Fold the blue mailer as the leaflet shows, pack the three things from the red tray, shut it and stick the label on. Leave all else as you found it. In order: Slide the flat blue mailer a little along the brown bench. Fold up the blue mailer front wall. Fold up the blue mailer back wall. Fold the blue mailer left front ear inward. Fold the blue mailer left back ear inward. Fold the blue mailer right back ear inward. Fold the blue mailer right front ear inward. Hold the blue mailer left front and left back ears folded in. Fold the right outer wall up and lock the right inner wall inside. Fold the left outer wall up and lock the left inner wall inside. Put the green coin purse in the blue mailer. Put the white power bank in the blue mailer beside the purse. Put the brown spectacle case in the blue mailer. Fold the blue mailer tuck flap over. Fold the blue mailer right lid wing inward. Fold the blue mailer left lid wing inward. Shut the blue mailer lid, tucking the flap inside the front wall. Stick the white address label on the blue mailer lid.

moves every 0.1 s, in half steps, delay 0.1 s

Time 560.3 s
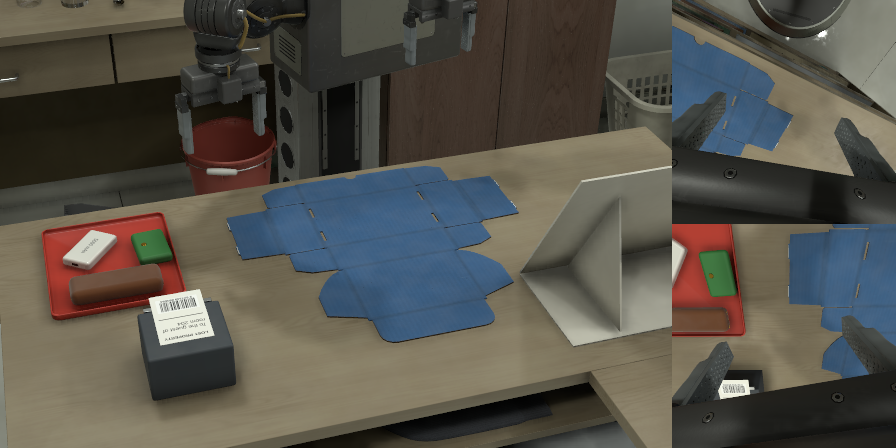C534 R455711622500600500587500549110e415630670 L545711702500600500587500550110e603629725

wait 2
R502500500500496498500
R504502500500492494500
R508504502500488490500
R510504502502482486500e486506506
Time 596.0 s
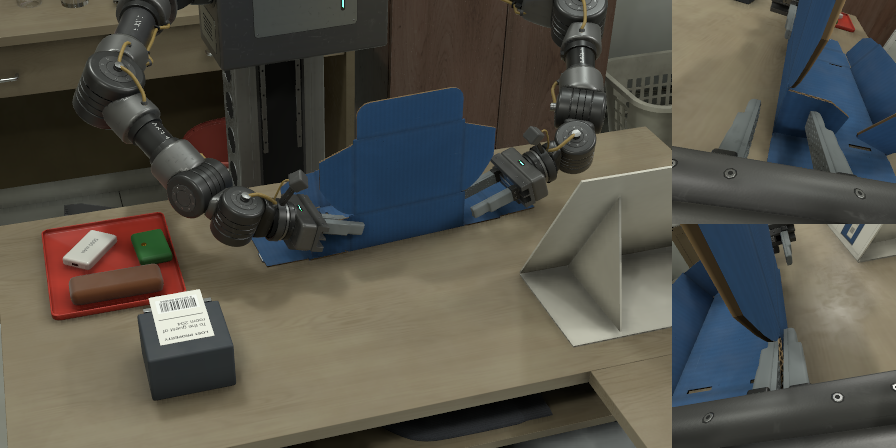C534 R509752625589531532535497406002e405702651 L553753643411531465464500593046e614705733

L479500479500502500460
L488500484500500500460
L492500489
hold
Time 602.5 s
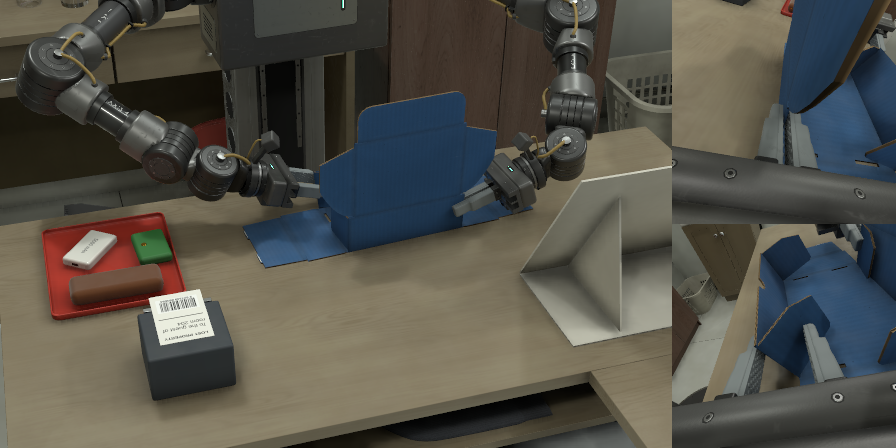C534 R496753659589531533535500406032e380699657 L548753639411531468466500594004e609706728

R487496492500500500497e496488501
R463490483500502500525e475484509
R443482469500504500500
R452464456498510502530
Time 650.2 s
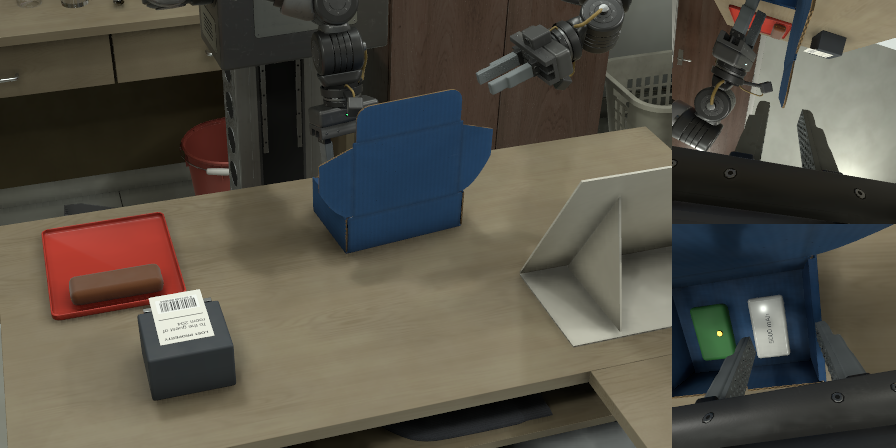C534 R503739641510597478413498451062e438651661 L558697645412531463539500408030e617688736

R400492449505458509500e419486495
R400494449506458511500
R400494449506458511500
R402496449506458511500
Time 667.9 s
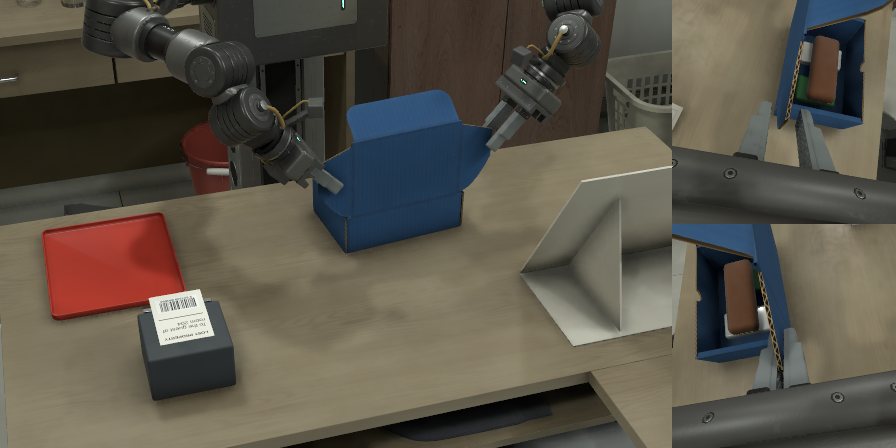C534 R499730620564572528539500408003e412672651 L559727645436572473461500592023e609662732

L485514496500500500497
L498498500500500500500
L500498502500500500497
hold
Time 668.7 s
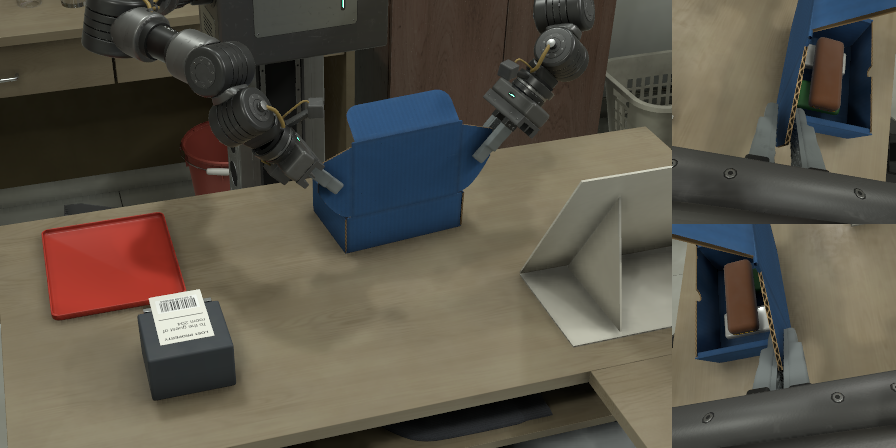C534 R499730620564572527539500408003e412672651 L556730644436572473461500592011e607665729

L500500500500500500497
hold
L500500500500500500497
hold
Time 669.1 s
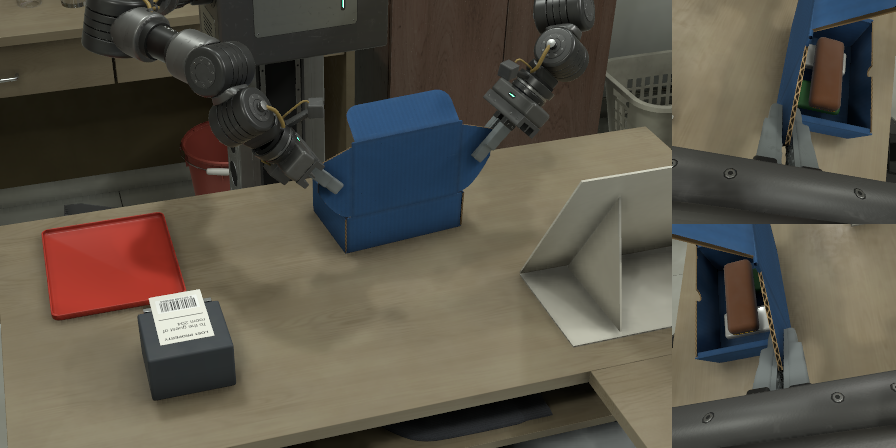C534 R499730620564572527539500408003e412672651 L556730644436572473461500592003e607665729

hold
hold
R497502510494524499500 L495502509494476499500
R494504519489550495500 L490502515488450498507e546500558
R493502525489566493500e385540514 L485502520488434498500e547502560
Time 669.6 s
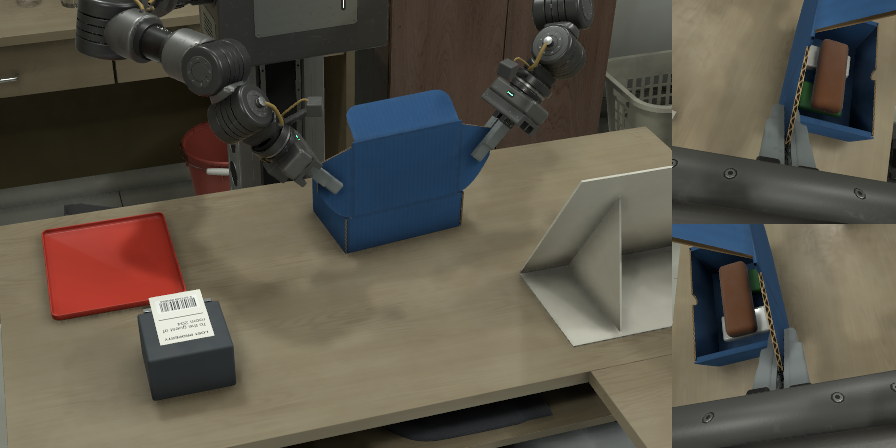C534 R499730620567572519530498405003e408673651 L556730644440572465452502588002e609665730

R497502521497566492500e419526515 L486502516492434501500e530502540
R502500516501566494500 L487500510497434505500e510496517
R504500516501566494500 L487502508499434506500e494486497
R504500518501566494500 L485500506499434504500
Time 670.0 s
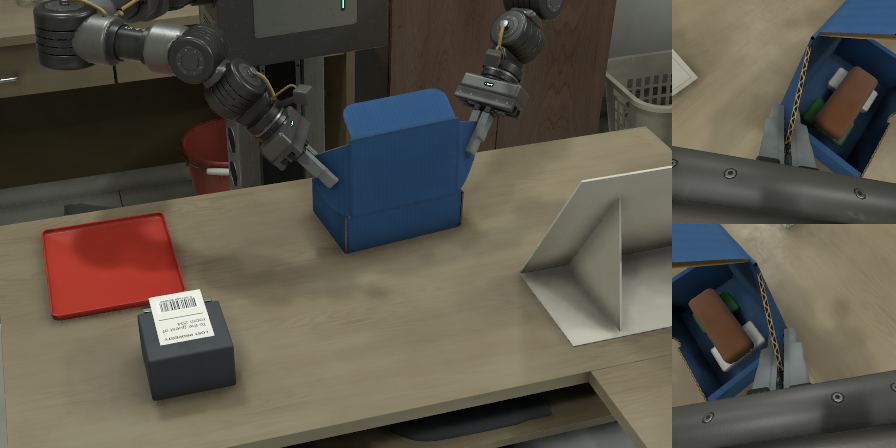C534 R498730624570569484484494401003e391679654 L553730648462569438418506557003e616665739

R506500515503566495500 L485502506499434504500
R510502513503566495500 L484502502501434504500
R512502513503566495500 L484502502501434504500
R512502513501566496500 L484502500499434504500
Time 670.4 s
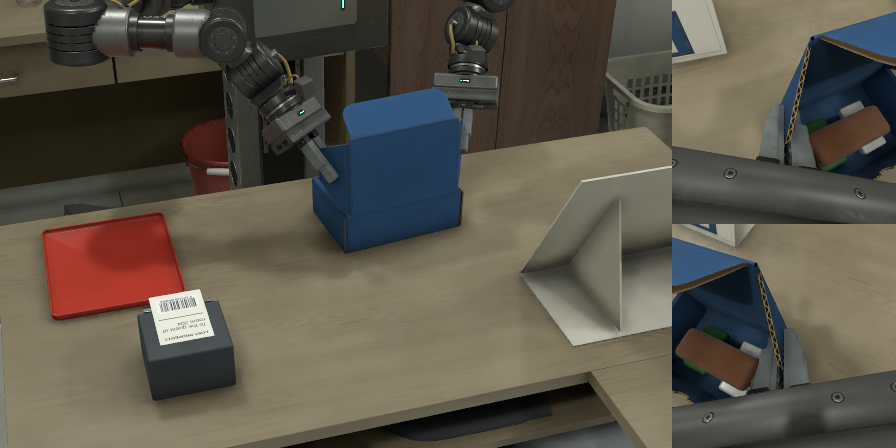C534 R499730627558568455442496419003e395677653 L550730649492568427401504515003e608660732

R512504515501564496500e635442498 L482504500499434504500e359444416
R509512521499556496500e641430511 L481512509496442503500e357458425
R502526532493544495500e637430526 L479526521492456499500e354468435
R492552544485526494500e636448532 L479552537485474494500e346492438
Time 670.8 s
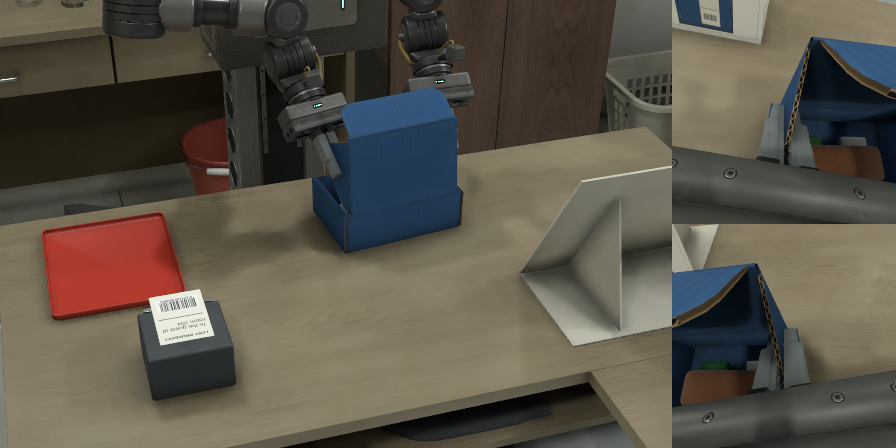C534 R501731630537565434414498450003e420666653 L547731650522565427404502473003e582649716

R484570549477510493500e645474539 L480572545478488489500e326514439
R486558532483502496500e609492532 L486558532485498492500e367524458
R496530513e557500518 L494530513495500497500
Re506498503
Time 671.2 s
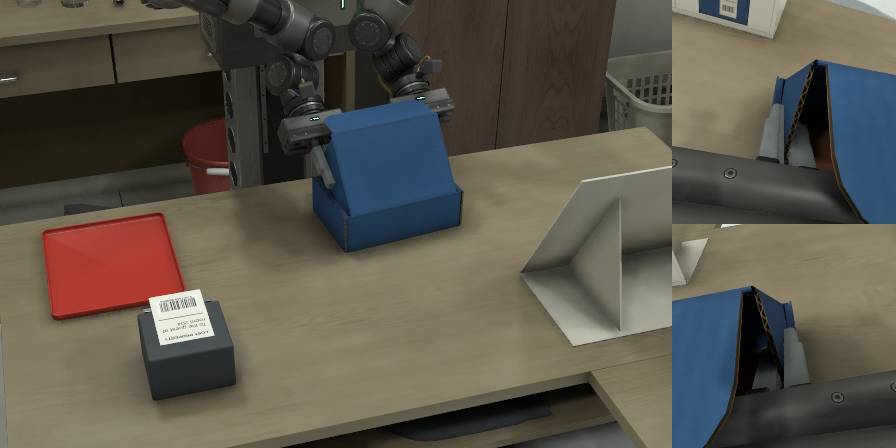C534 R498740638535553423410497457003e447659660 L544740657532553421406503465003e551650704

hold
hold
L498504500502500502521
hold
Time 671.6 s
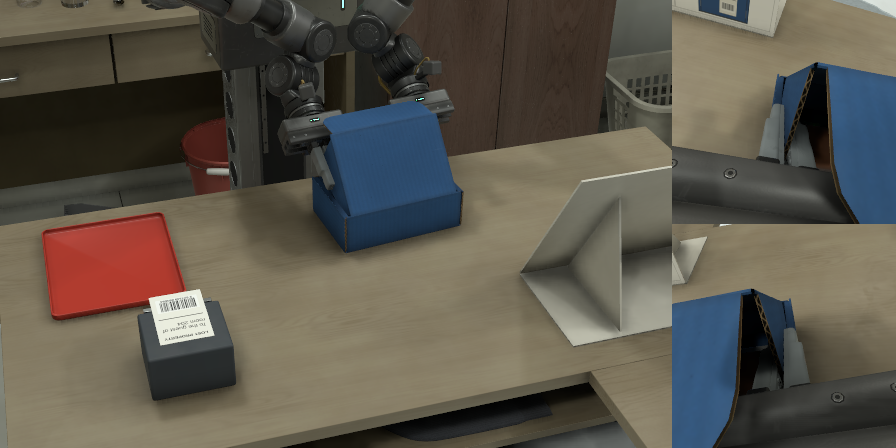C534 R498741638534554423410497458003e448658660 L544741657531553422406504465003e550650704

hold
hold
hold
hold
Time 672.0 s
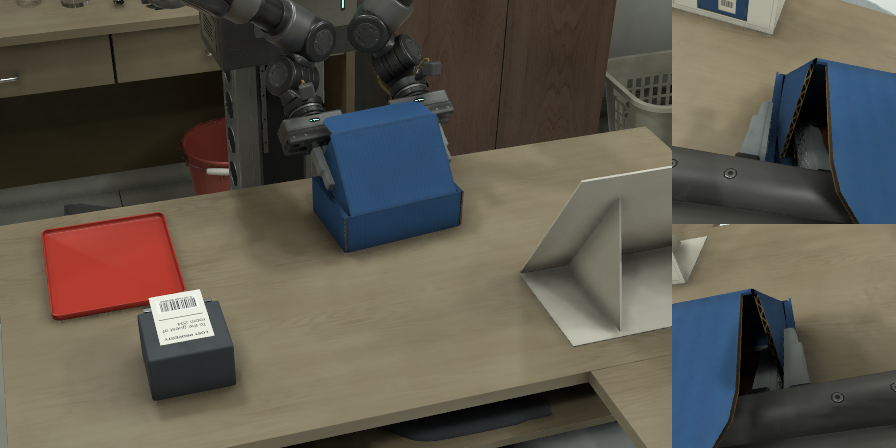C534 R498741638534554423410497458003e448658660 L544741657531554422406503465024e550650704

L495500511e476490501
L485498536e428478504
L477498556e402478505
L476498558
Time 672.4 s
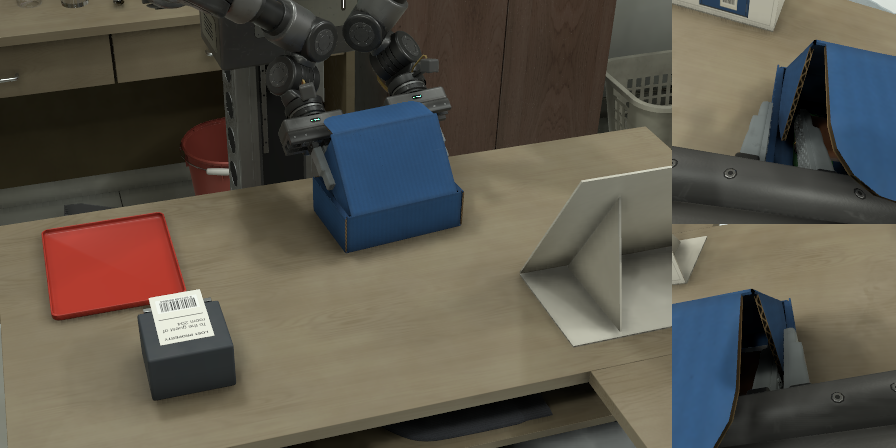C534 R498741638534554423410497458003e448658660 L542741662531554422406503465024e545648705

L501496548507490507505
L540490541517474522500
L565476534527458537510
L560456522532452544500
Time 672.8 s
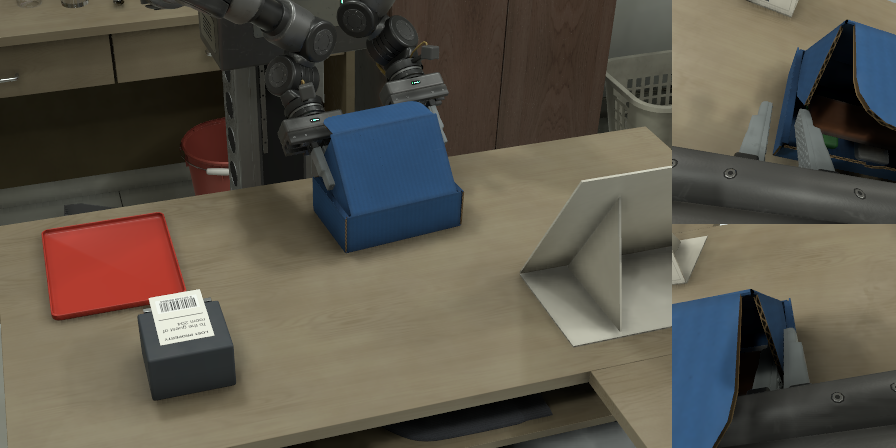C534 R498741638534554423410497457003e448658660 L544740671534562430411498455032e540643707

L538436513535450548506
L519424506535450550500
L508420497535450552506
L499424490538446553500e560480552
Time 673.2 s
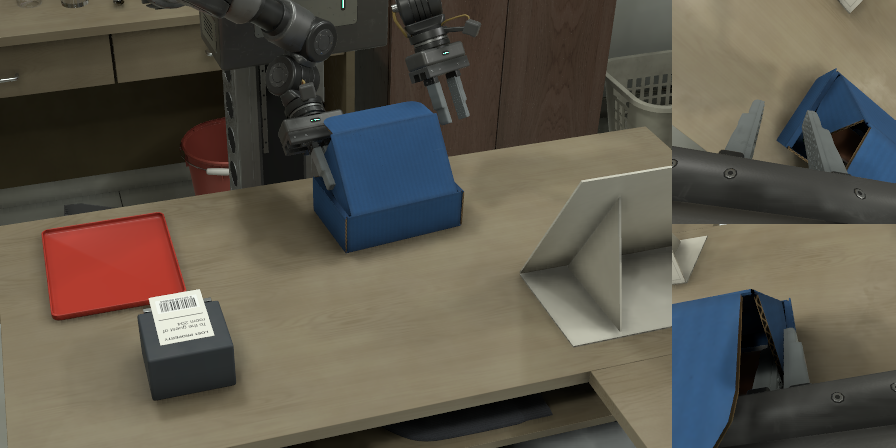C534 R498741638534554423410497457003e448658660 L552727674529586459435486425045e571630723

L488436484538446553505
L477448477537448549500
L466460472535450548505
L457470467534452546500
